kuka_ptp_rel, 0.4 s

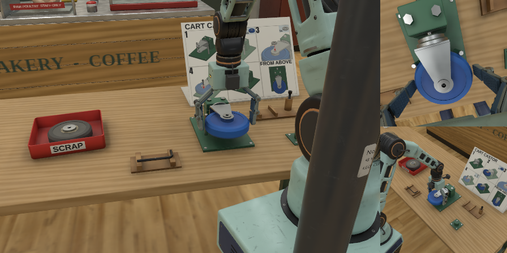R joints 4 27 -5 113 2 41 4, 470 -61 58, -1 -1 -100, -23 -97 1, 138. Torso joints 256. Base. Camera -267 366 509, 81 -35 -47, -40 -92 -1

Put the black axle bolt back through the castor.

PTP_REL {A1 2.78, A2 -4.15, A3 0.27, A4 -4.15, A5 -0.89, A6 8.09, A7 -6.28}
GRIP(131.0)
